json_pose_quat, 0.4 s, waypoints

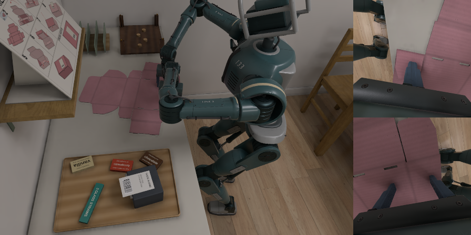R 419 -163 15, 0 0 -100, -100 -4 0, 84. L 386 -13 30, 1 3 -100, 100 3 1, 0. Base. Camera 308 908 953, 3 -67 -74, -99 -11 6
{"right": {"position": [0.419, -0.163, 0.015], "rotation": [0.001, -0.723, 0.691, -0.001], "gripper": 0.084}, "left": {"position": [0.386, -0.013, 0.030], "rotation": [0.008, -0.697, -0.717, -0.013], "gripper": 0.000}, "base": [0.000, 0.000, 0.000]}

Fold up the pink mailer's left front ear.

{"right": {"position": [0.420, -0.163, 0.014]}, "left": {"position": [0.387, -0.018, 0.020], "rotation": [0.001, -0.698, -0.716, -0.008], "gripper": 0.005}}
